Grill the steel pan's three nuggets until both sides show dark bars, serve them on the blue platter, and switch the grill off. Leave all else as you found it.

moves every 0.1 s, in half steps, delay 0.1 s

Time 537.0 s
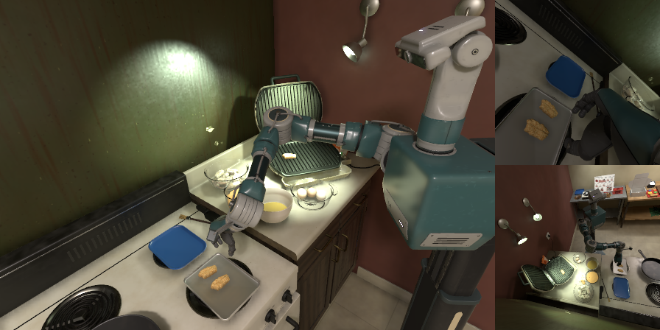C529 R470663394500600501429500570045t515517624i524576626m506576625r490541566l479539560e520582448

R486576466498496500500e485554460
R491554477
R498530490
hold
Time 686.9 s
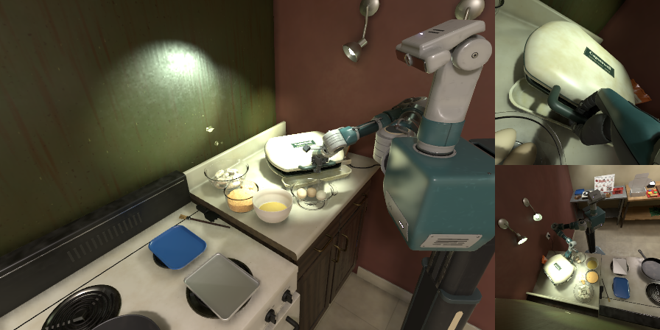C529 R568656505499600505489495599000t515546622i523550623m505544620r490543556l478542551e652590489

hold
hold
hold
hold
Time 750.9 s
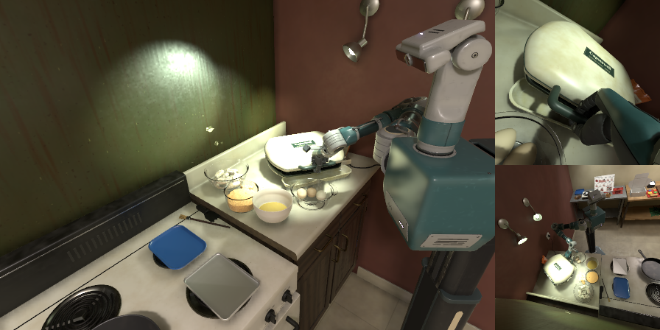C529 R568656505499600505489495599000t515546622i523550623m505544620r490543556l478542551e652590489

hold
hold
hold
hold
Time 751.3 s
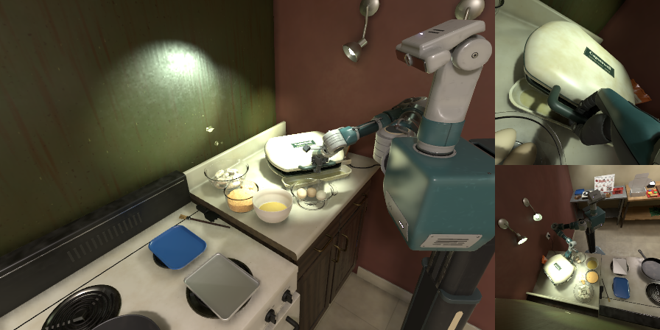C529 R568656505499600505489495599000t515546622i523550623m505544620r490543556l478542551e652590489

hold
hold
hold
hold
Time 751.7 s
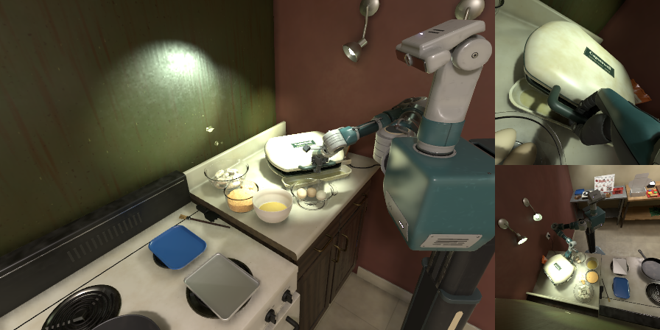C529 R568656505499600505489495599000t515546622i523550623m505544620r490543556l478542551e652590489

hold
hold
hold
hold
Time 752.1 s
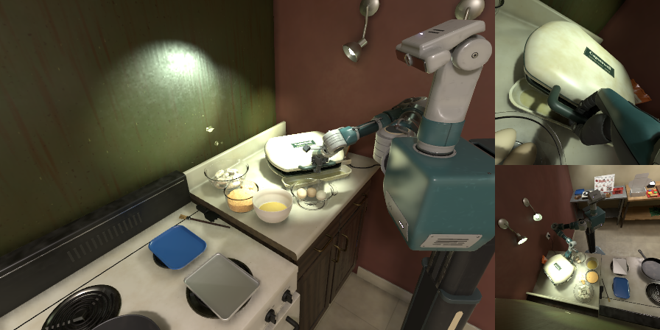C529 R568656505499600505489495599000t515546622i523550623m505544620r490543556l478542551e652590489

hold
hold
hold
hold
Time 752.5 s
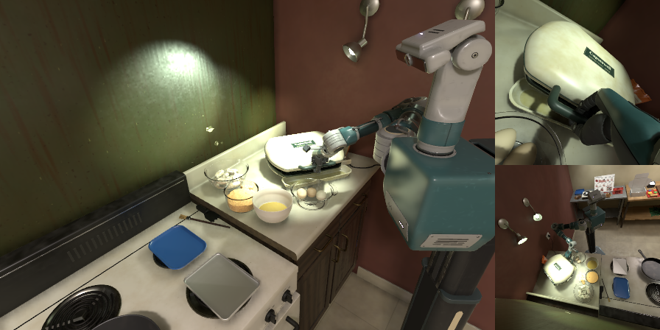C529 R568656505499600505489495599000t515546622i523550623m505544620r490543556l478542551e652590489

hold
hold
hold
hold
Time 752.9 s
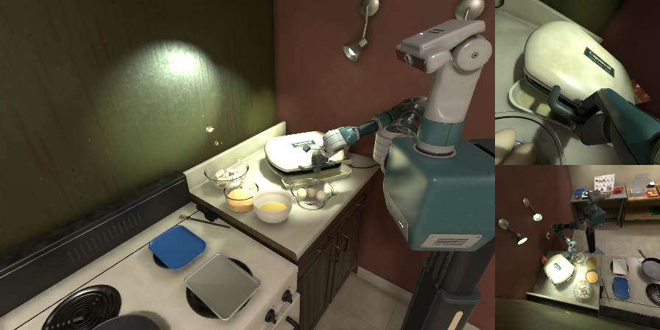C529 R568656505499600505489495599000t515546622i523550623m505544620r490543556l478542551e652590489

hold
hold
hold
hold
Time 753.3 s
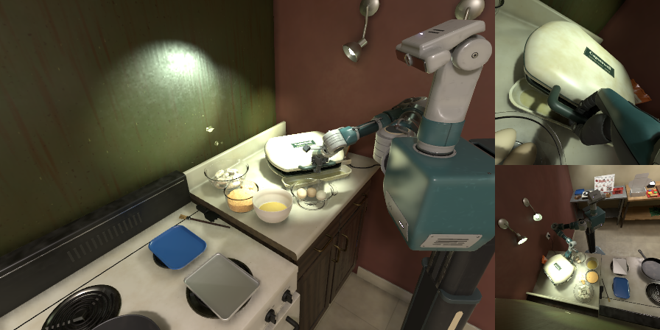C529 R568656505499600505489495599000t515546622i523550623m505544620r490543556l478542551e652590489

hold
hold
hold
hold
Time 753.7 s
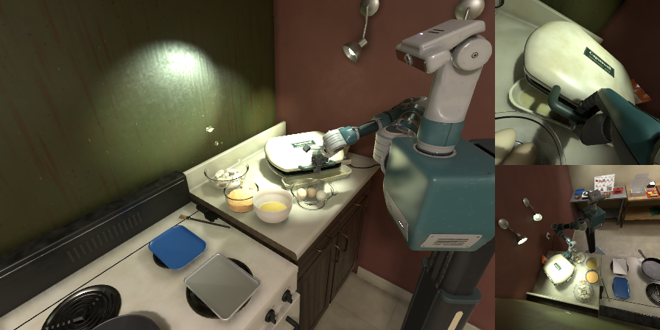C529 R568656505499600505489495599000t515546622i523550623m505544620r490543556l478542551e652590489

hold
hold
hold
hold
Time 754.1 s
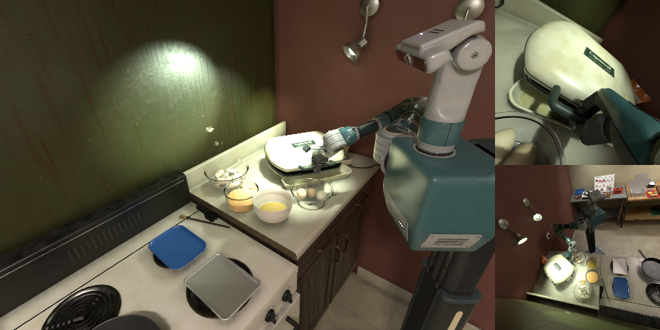C529 R568656505499600505489495599000t515546622i523550623m505544620r490543556l478542551e652590489

hold
hold
hold
hold
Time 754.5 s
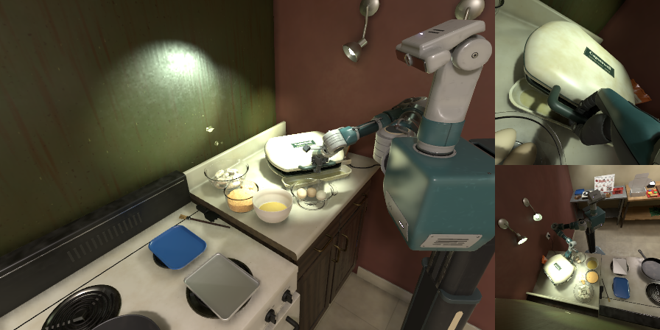C529 R568656505499600505489495599000t515546622i523550623m505544620r490543556l478542551e652590489

hold
hold
hold
hold
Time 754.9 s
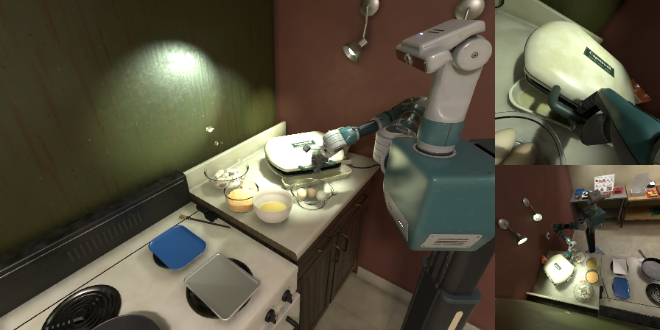C529 R568656505499600505489495599000t515546622i523550623m505544620r490543556l478542551e652590489

hold
hold
hold
hold
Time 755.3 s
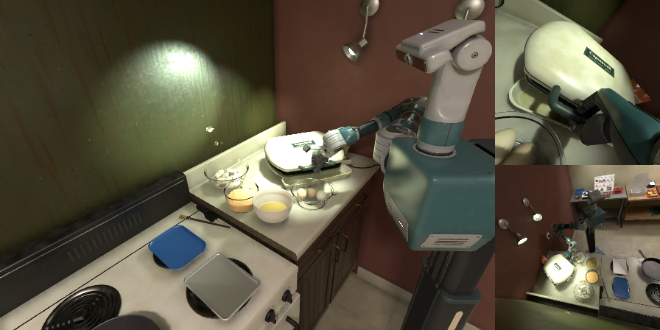C529 R568656505499600505489495599000t515546622i523550623m505544620r490543556l478542551e652590489

hold
hold
hold
hold
